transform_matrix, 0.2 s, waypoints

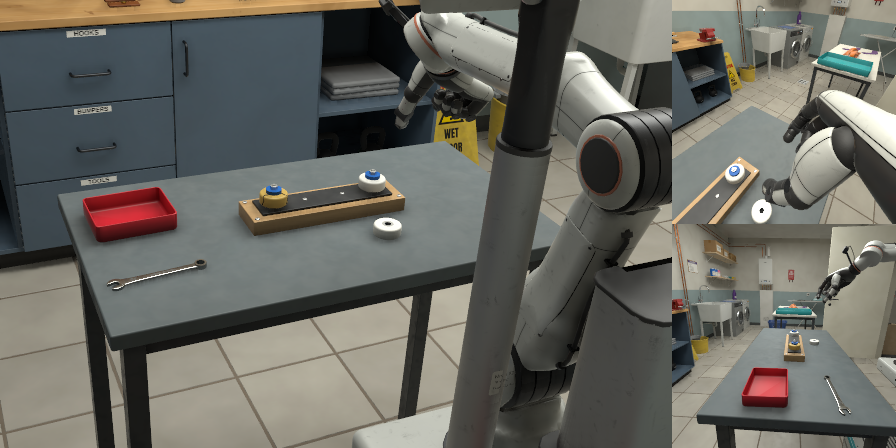R 551 -92 254, 50 9 -86, 30 -95 8, 43, tips 22 20 176, 22 106 169, 9 62 106, -14 57 94, -30 55 84. Camera -654 622 791, 79 -37 -49, -39 -92 6
matrix: 0.809 0.303 0.504 0.551 0.301 -0.950 0.088 -0.092 0.505 0.080 -0.859 0.254; gripper: 0.043; thumb: 0.022 0.020 0.176; index: 0.022 0.106 0.169; middle: 0.009 0.062 0.106; ring: -0.014 0.057 0.094; little: -0.030 0.055 0.084

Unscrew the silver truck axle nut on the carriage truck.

matrix: 0.836 0.307 0.455 0.559 0.297 -0.950 0.096 -0.073 0.461 0.055 -0.886 0.246; gripper: 0.031; thumb: 0.022 0.028 0.161; index: 0.024 0.096 0.157; ring: -0.014 0.057 0.095
